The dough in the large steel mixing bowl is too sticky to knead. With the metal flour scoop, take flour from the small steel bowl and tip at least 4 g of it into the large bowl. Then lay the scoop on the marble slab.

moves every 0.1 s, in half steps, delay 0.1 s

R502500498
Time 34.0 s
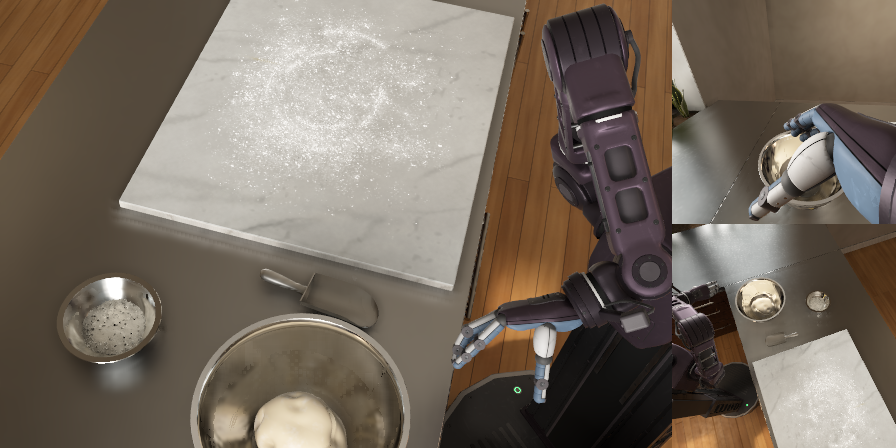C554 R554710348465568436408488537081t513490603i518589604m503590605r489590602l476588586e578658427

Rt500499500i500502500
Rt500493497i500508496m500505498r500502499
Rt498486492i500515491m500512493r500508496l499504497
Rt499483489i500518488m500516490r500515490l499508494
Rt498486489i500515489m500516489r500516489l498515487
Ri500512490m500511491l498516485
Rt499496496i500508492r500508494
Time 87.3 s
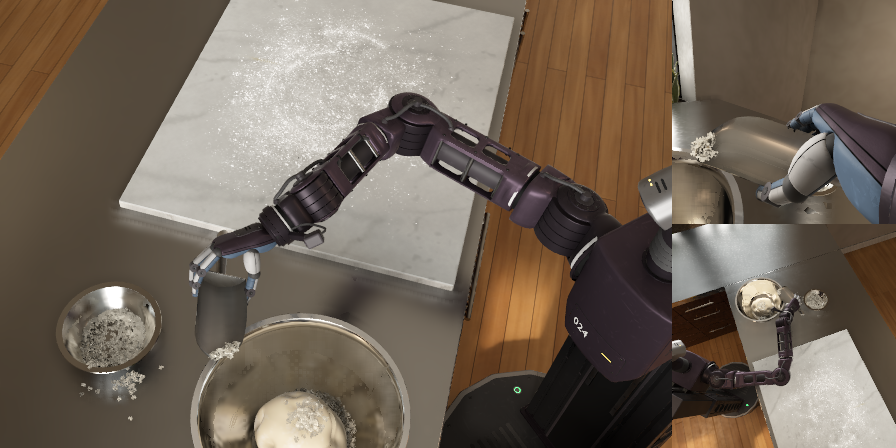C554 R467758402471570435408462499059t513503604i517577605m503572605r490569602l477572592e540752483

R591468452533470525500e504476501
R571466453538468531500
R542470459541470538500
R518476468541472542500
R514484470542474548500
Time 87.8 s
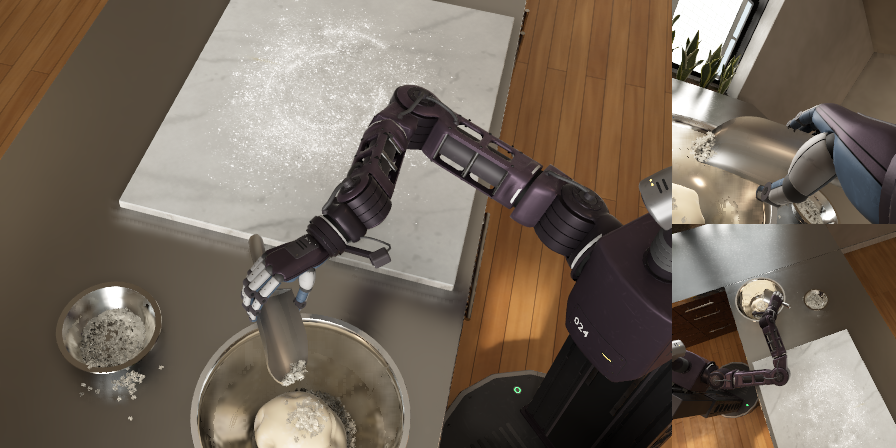C554 R487750390465581453428445458059t513503604i517577605m503572605r490569602l477572592e541746483

R520490468542478550500
R527496465539480552500e494486485
R531500466539480552500e494488485
R539504465541482554500e493488481
R543510463541486552500e489488474
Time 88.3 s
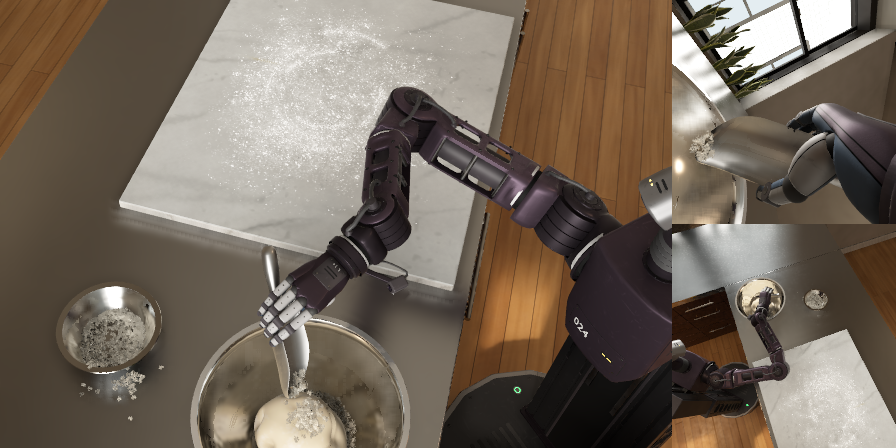C554 R492748382435571473467442425059t513503604i517577605m503572605r490569602l477572592e538743478

R546512462541490552500e488484468
R548514462543492554500
R550520462543494554500
R549526466539494552500
R542526471534496547500
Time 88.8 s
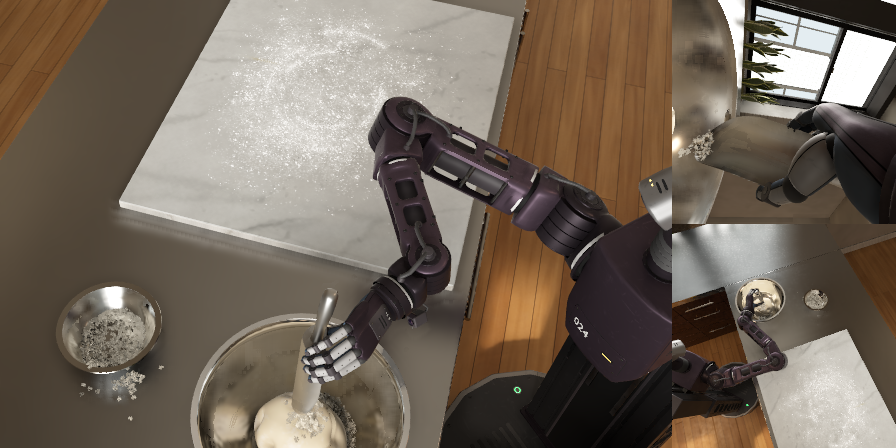C554 R503752373409539489498467405059t513503604i517577605m503572605r490569602l477572592e535739468

R533520476529498540500
R520512487517500523500
R509504495
hold
hold
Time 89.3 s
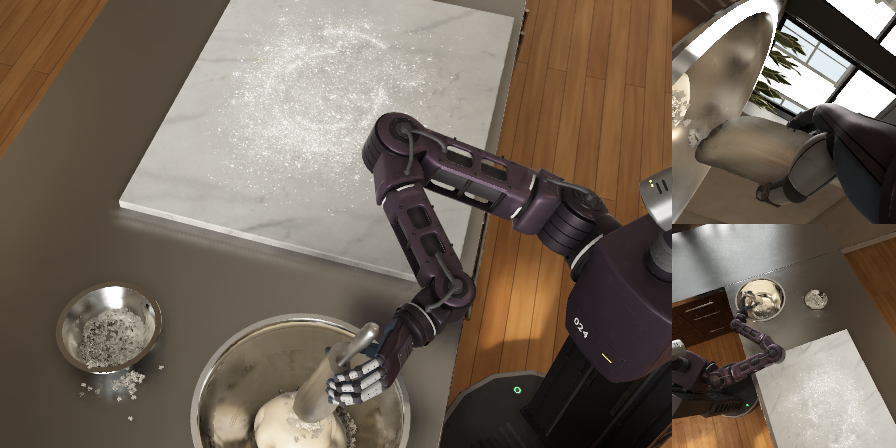C554 R508755370402518492505484401059t513503604i517577605m503572605r490569602l477572592e532739460

hold
hold
hold
hold
R502500498
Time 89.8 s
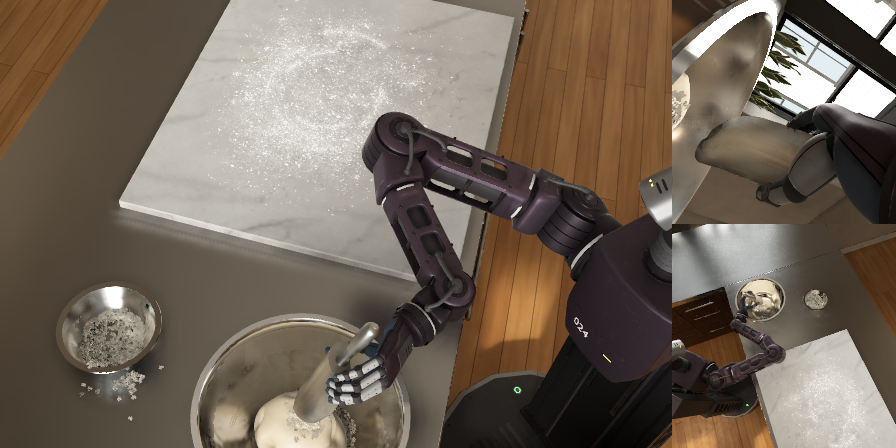C554 R508755370402518492505484401059t513503604i517577605m503572605r490569602l477572592e532739460

hold
hold
hold
R491466507491496491500e512486528
R479434517481494477500e523476552
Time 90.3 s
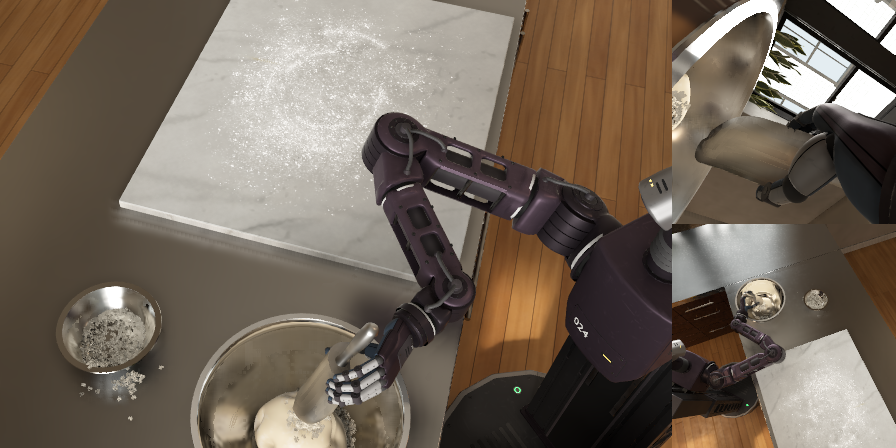C554 R508755370402518492505484401059t513503604i517577605m503572605r490569602l477572592e532739459

R470420528471496462500
R461422533464502451500
R454448544461510448500
R450476560461518448500
R448496588464524453500
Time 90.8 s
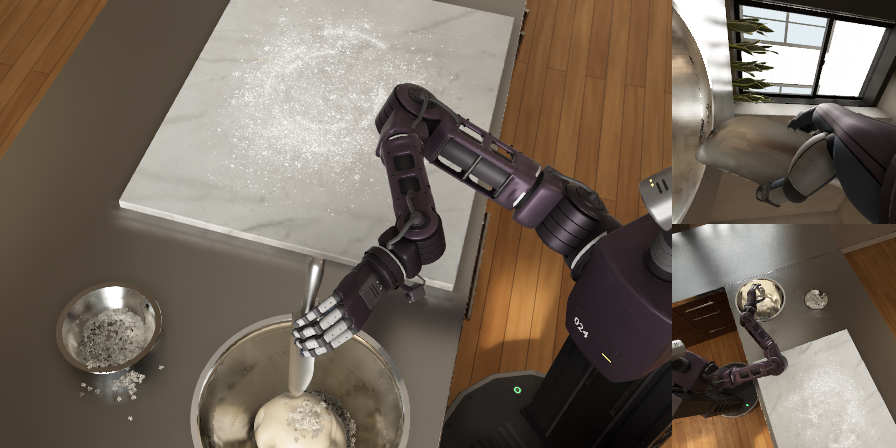C554 R498739379416552483490455411059t513503604i517577605m503572605r490569602l477572592e538735472

R448504614469532459500e533528569
R455508625473536464500t501541491m501488498e539528570
R461510626472536466500e540532564
R465512624474536470500
R468514629473536472500
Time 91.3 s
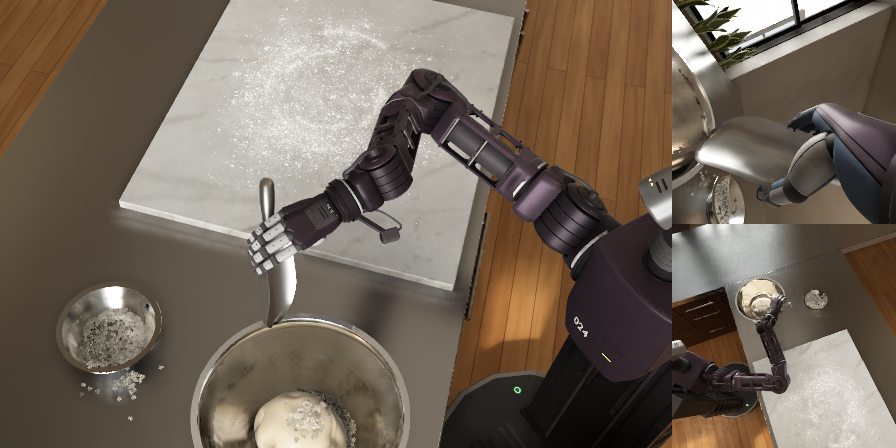C554 R486741407434574487451444433059t512503604i517577605m503572605r490569602l477572592e546743489

R472516631474538470500
R476518630472538470500
R485526627472538470500
R491532626470540470500
R498540619472540470500
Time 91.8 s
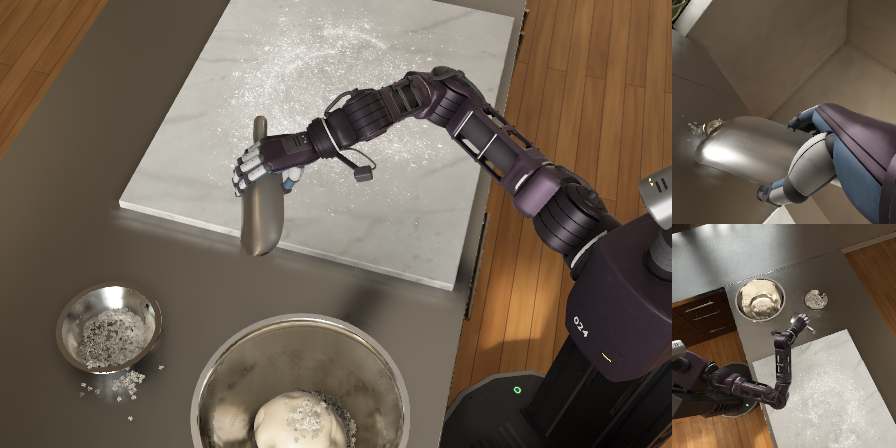C554 R479748445454587484417451474059t512504604i517577605m504572605r490569602l477572592e557753502

R505550612474538470500
R508556604474536470500
R510560602474534470500
R511564596475530472500t503541492m500488498r500495499e532532514
R514564591475528474500e529536512
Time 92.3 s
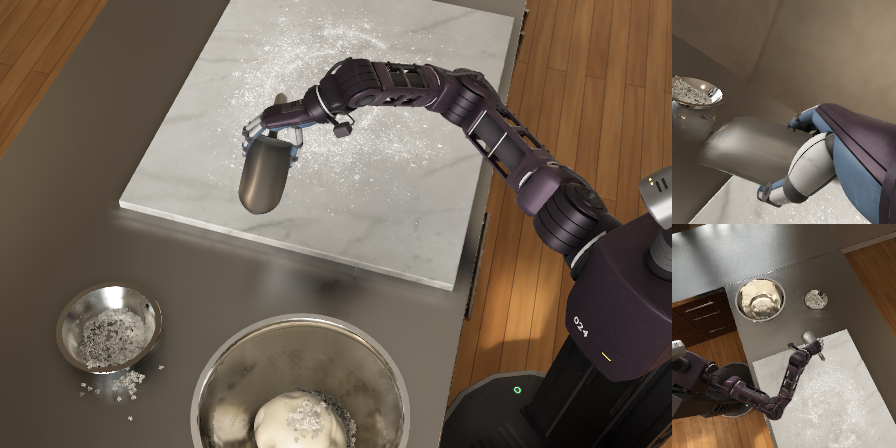C554 R481763475472592473404476515059t512504604i517577605m504572605r490569602l477572592e568761509

R515566585475526476500e531528512
R514566579477524479500e529522510
R514568573478522481500
R513572564478520483500
R510576542481512489500
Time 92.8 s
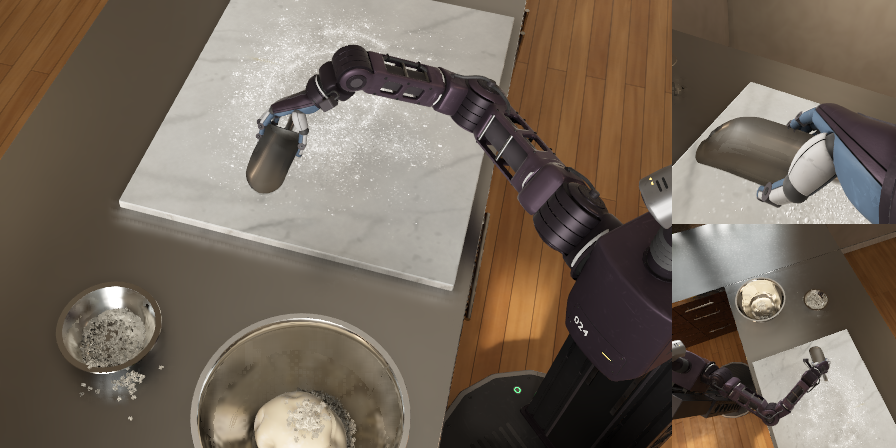C554 R484780495483589459407499537059t512503604i517577605m503572605r489569602l477572592e576768512

R505574521486506496500
R503558506494502499500
R502536500498500500500
R501516496
Rt504541492
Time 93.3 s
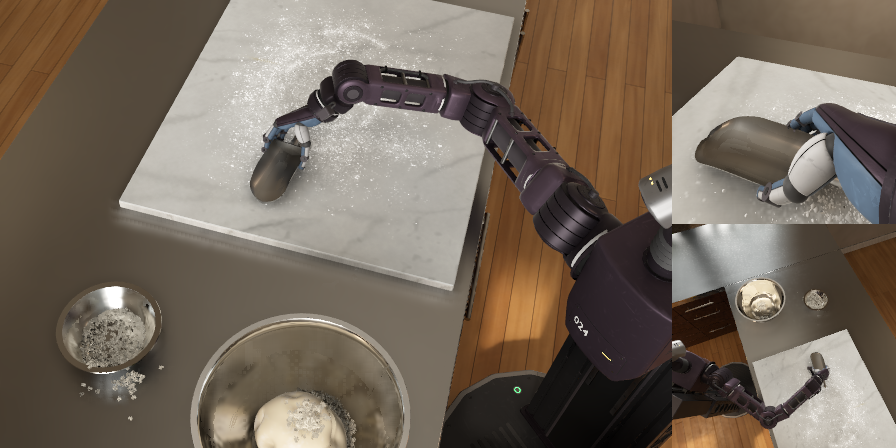C554 R486796501484585450410508542059t512503604i517577605m503572605r489569602l477572592e580771513

R500502498
hold
Rt502532496i500476499m500491499r501496500
Rt500511500i500492501m500497500r500499500
Rt499499500i500501500m500501500r500501500l500501500
Rt499497500i499503500m500503500r500504500l500503500
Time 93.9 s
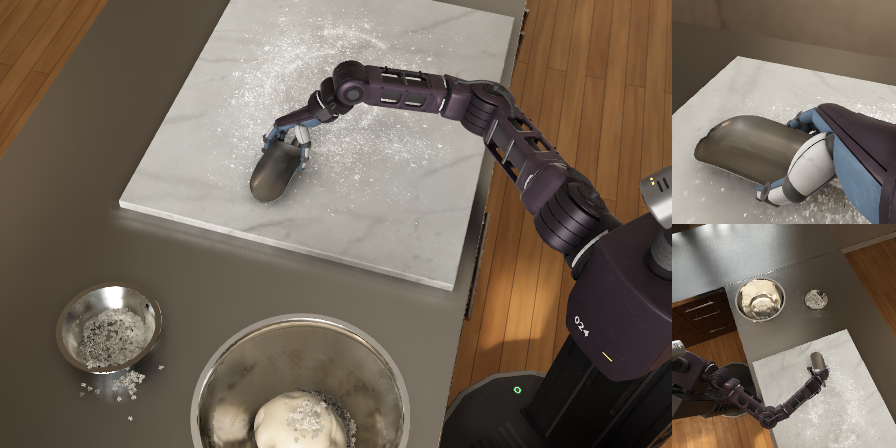C554 R486797501484585450410508542060t513503604i518578605m503572605r490569602l477572592e580772513

Rt499496500i499504500m500505500r500506500
Rt499485498i500512498m500518499r500519500l500513495
Rt500482496i500517495m500518499r499524499l500514493
Rt500486496i501512496m500513498r499524497l500512494
Rt500497499i500502500r498520494l500508496
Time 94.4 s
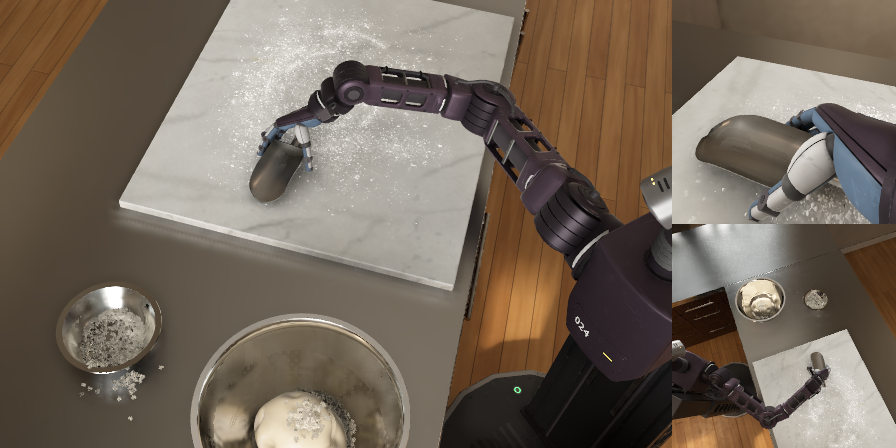C554 R486796501484585450410508542081t512486602i517594602m503591605r491588602l477585587e580772513

Rt500502500r498514494
R501496496t500503501i500496502
R501478496r500496502
R503458496r500490504
R510428501r501490504
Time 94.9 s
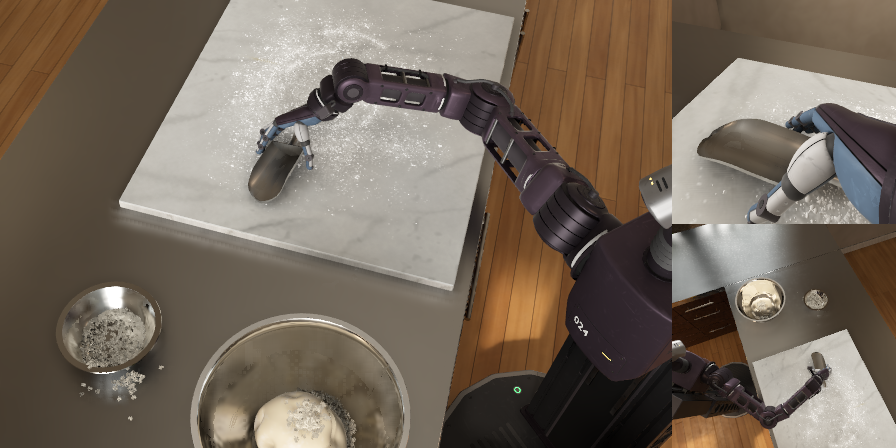C554 R486795501484585450410508542081t513486601i517592603m503593603r489604596l476591584e580771513

R522404505r500494502
R541398512e507472507
R554404517e521466511
R552422517e521472509
R543438512e519470509
